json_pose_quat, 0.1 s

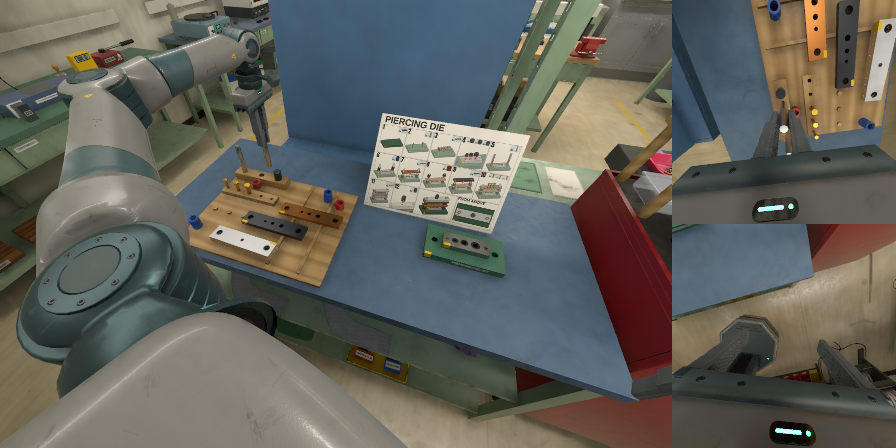R 439 -281 233, 0 0 -100, 0 -100 0, 128. L 513 731 199, 0 0 -100, -93 -38 0, 18. Base. Head 42 48. Camera 113 55 643, 49 44 -75, 67 -74 0
{"right": {"position": [0.439, -0.281, 0.233], "rotation": [0.001, 1.000, 0.000, -0.001], "gripper": 0.128}, "left": {"position": [0.513, 0.731, 0.199], "rotation": [0.001, -0.830, 0.558, 0.002], "gripper": 0.018}, "base": [0.000, 0.000, 0.000], "head": [0.734, 0.844]}

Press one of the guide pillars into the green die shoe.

{"right": {"position": [0.439, -0.282, 0.233], "rotation": [0.000, 1.000, 0.000, -0.001]}, "left": {"position": [0.532, 0.661, 0.206], "rotation": [0.000, -0.830, 0.558, 0.000], "gripper": 0.000}}
